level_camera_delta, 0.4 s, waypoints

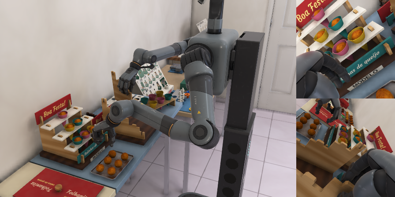R -118 642 1484, -11 99 -2, -65 -9 -75, 3, tips 17 38 122, 24 57 124, 6 57 123, -14 57 120. L -199 725 1109, 1 100 0, 91 -1 -41, 46, tips 16 -15 124, 26 -78 125, 6 -78 124, -13 -40 67. Base. Camera 837, 0 42 91, 100 1 0

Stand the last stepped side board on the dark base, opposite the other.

R548534481505462488497t505531484i498480490m500493497r500497499 L500500500500500500501t500500500i500500501m500500500r500500500
